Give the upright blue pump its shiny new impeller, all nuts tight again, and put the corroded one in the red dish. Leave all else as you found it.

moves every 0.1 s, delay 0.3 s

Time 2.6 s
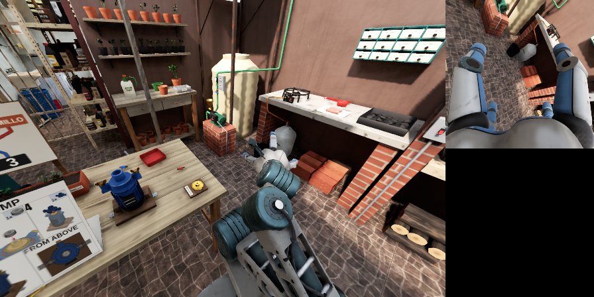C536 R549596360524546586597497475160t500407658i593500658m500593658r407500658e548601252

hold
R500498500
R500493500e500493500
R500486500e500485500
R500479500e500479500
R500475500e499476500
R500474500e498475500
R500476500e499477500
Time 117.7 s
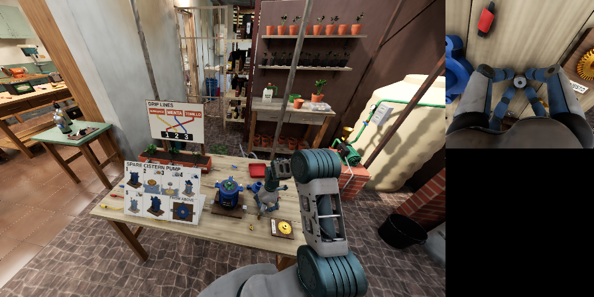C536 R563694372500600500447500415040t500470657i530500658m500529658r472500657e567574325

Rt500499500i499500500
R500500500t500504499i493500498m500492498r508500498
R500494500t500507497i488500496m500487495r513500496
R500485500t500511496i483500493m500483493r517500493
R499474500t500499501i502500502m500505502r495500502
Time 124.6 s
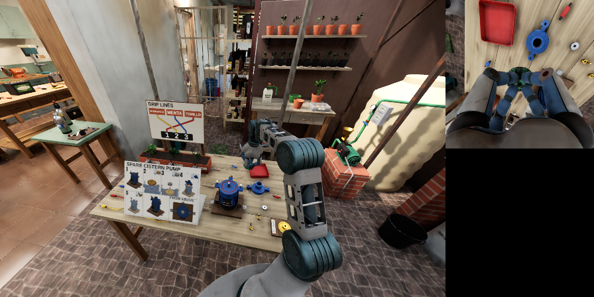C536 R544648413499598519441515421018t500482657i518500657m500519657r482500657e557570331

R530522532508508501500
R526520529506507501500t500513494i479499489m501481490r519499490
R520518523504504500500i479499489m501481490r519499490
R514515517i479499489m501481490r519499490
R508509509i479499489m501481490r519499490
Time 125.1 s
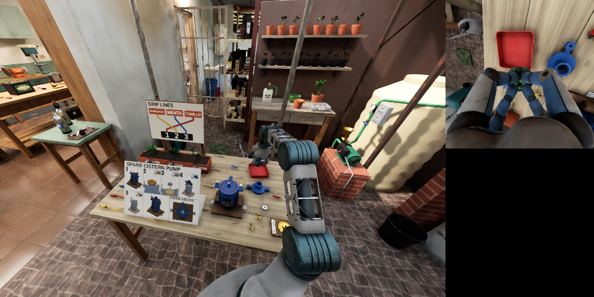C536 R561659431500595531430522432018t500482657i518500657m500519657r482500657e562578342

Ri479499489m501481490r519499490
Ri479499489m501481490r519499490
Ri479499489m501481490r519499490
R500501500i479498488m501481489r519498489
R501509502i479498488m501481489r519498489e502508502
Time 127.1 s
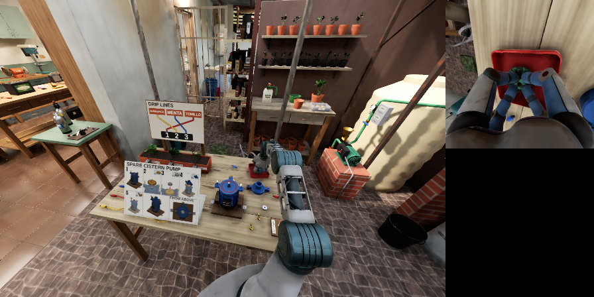C536 R569690446501594534427524436018t500482657i518500657m500518656r482500657e565599358

Rt500495499i505500500m500505500r495500499
Rt500494499i507500500m500508500r494500499
R499500500t500495500m500505501r495500500
hold
R500500500
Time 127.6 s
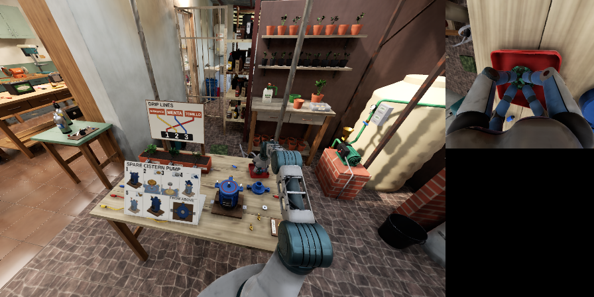C536 R569690446501594534427524436024t500478657i521500657m500521657r479500657e565599358

hold
hold
R500490500t500498500i502500500m500503500r498500500
R500481499
R501477491500501500500
R502481482499502501500m500501500
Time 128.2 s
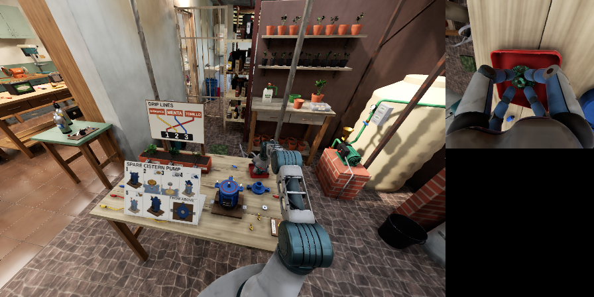C536 R569690446501594534427524436034t500473657i527500657m500526658r474500657e564599358

R504485470497505501500
R505489460495507501500e506479474
R506492453494508502500
R507494449494509502500
R507495447494510502500
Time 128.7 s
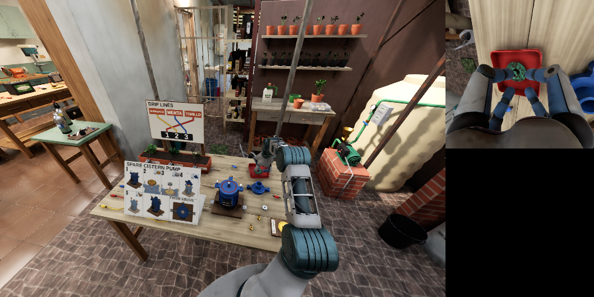C536 R570680436502595532424522439038t500471657i528500657m500529658r472500657e566590351

R506497447494510502500
R507498447493509502500
R507499447493509502500
R506499447494510502500
R507499446494510502500
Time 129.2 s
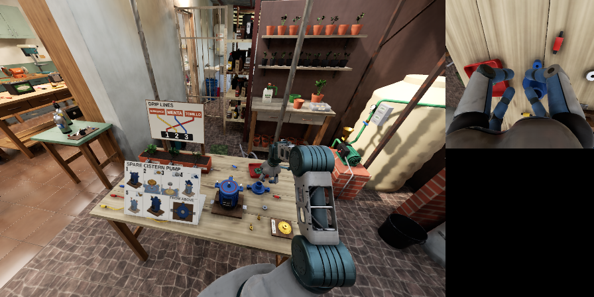C536 R574677409504597523414514451038t500471657i528500657m500529658r472500657e569577334

R507500447493509503500
R507501447493509503500
R507502447493510502500e506490469
R507502447493510502500e506491470
R507502447494509502500e506492470
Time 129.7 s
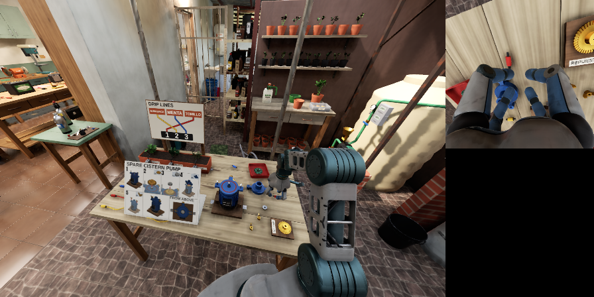C536 R577677380503599512406507466038t500471657i528500657m500529658r472500657e572568317

R507503449494508502500
R506503454495506502500
R504504462497504501500
R503505472
R503505481
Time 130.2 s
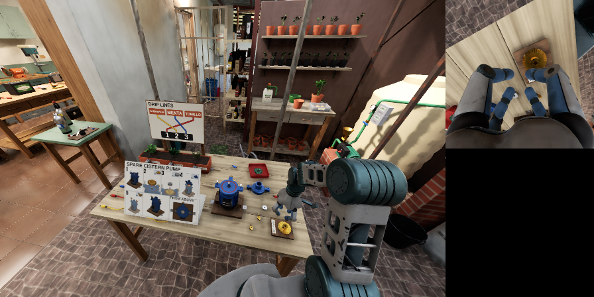C536 R581678352501600502402501482038t500471657i528500657m500529658r472500657e575563301

R502503491
R501501497
hold
hold
R499507503
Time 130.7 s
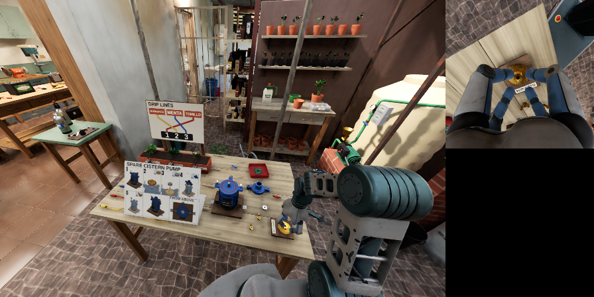C536 R582680340500600500401500484038t500471657i528500657m500529658r472500657e576561293

R497514506
R498517505
R499516503
R500515501
R500513500
R500507499
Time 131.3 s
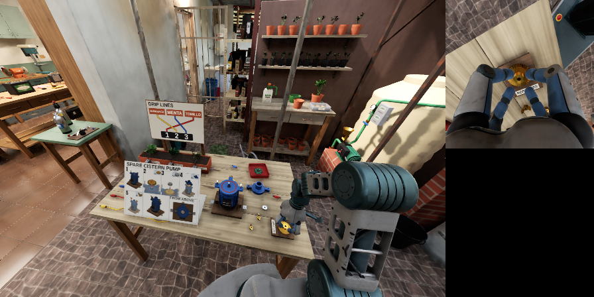C536 R582685342500600500401500484038t500471657i528500657m500529658r472500657e576563298

hold
hold
Rt500505500i495500500m500495500r504500500
hold
Ri501500500
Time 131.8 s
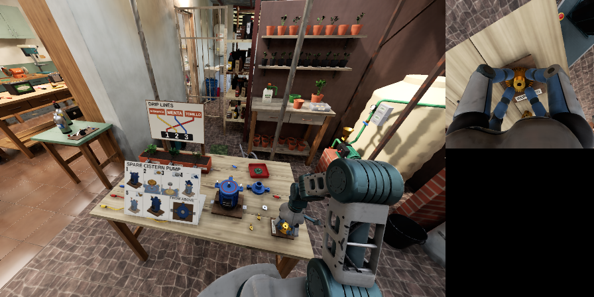C536 R582690342500600500401500484038t500472657i528500657m500529657r472500657e577565302

Rt500505500i501500500m500495500r504500500
Rt500505500m500496500r504500500
Rm500496500r504500500
Rt500505500m500496500r504500500
Rt500505500m500496500r499500500
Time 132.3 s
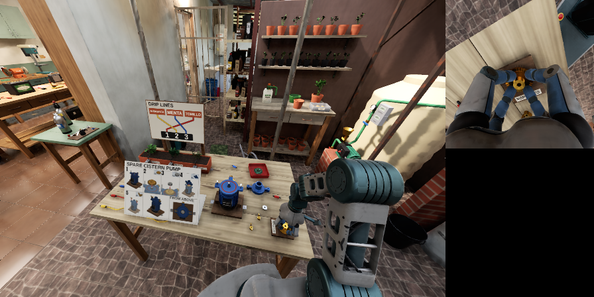C536 R582690342500600500401500484026t500478657i528500658m500523657r477500657e577565302

Rt500501499i498500499m500499499r501500499
Rt500505497i490500497m500491496r509500496
R499502500t500510494i482500492m500483491r517500492
Rt500514493i479500491m500479489r521500490
Rt500513493i485500492r519500490
Ri490500494
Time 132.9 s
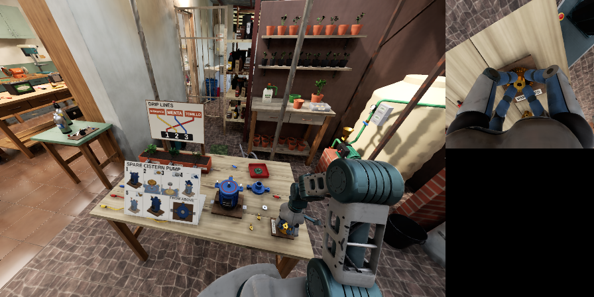C536 R582690342500600500401500484020t500481657i523500656m500520657r480500657e577565302

Ri490500495
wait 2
R500492500
R498482500
R494472503500497500500
R488466506500493500500
R480463511500488500500
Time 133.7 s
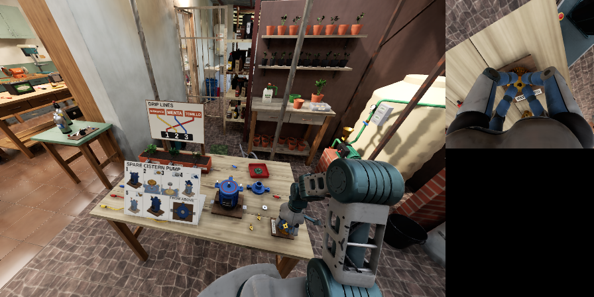C536 R581689342500600500401500484018t500482656i518500654m500519657r481500656e576564301

R473463514500484500500
R469465516499483500500
R467467517499483500500
R466469518500482500500
R465471518500482500500
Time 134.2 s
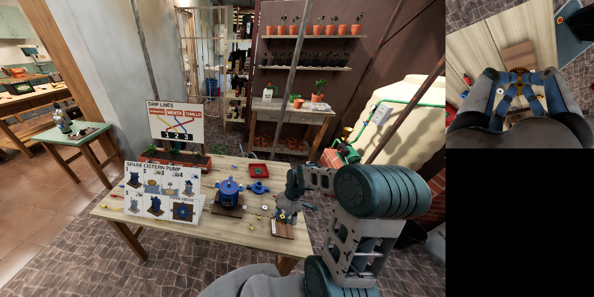C536 R573671346500600501405500468018t500482656i518500654m500519657r481500656e573559291

R464472518500482501500
R463473519500483501500
R462475519500483500500
R461476520500482500500
R461477520500482500500
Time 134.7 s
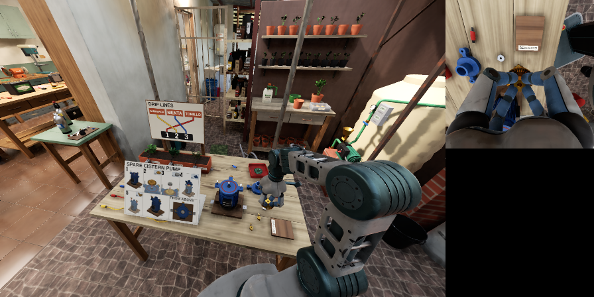C536 R555655356500600500420500439018t500482656i518500654m500519657r481500656e568557292

R461479520500483500500
R460481521500483500500
R459483521500483500500e481508526
R461488520500484500500
R464494517500486501500t500512494m499480489
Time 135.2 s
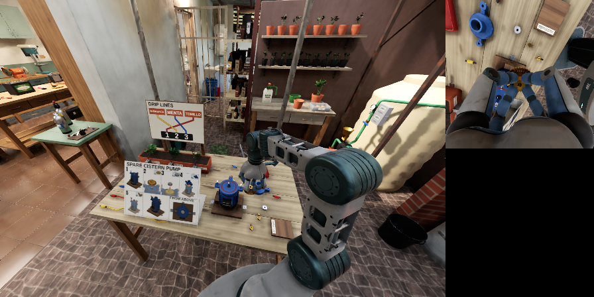C536 R534642366500600500444500417018t500482656i518500654m500519657r481500656e561558302

R470502515500491501500
R478509512
R488512506
R495512502501500500500
R499507500
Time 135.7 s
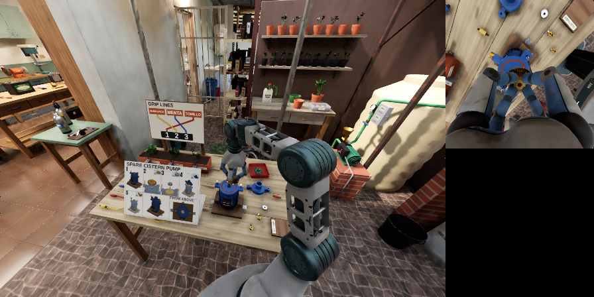C536 R515637376500600499468500405018t500482656i518500654m500519657r481500656e551561315

R500502500m499480489
Rm499480489
Rm499480489
Rm499480489
R501500500m499480489
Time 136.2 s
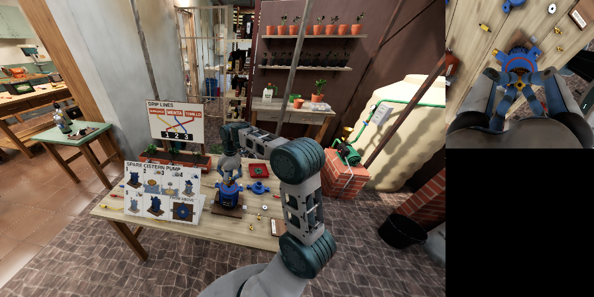C536 R511642378500600500468500405018t500482656i518500654m500519657r481500656e548563317

R501501500m499480489
R501503500m498480489
R500504500m498480489
R500504500m498480489
R500504500m498479489
R500505500m498479489
R500505500m498479488
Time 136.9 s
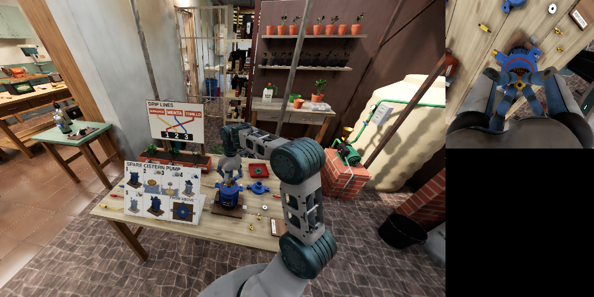C536 R512643378500600500468500405018t500482656i518500654m500519657r481500656e548563318

R500504500m498479488
R500504500i491500495m498479488
R500505500m498479488
R500505500m498479488
R500504500m498479488
